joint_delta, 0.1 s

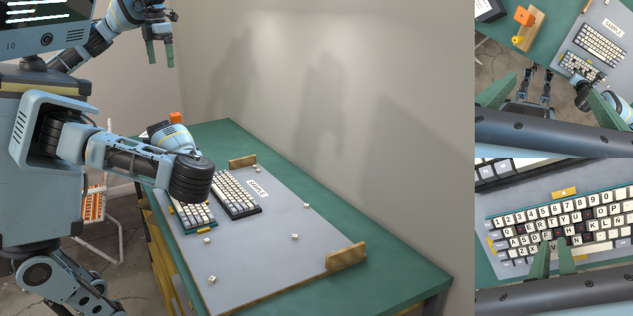R joints 78 58 -78 138 62 -94 95, 340 -232 930, 15 -4 -99, -31 -95 0, 13. L joints 135 -7 -73 57 -71 115 -107, 426 -70 1316, 0 0 -100, 0 -100 0, 110. Torso joints 479. Base. Camera -163 -1144 1516, 58 70 -43, 75 -66 -5

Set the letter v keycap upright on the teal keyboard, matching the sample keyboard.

R495502497500493505494495
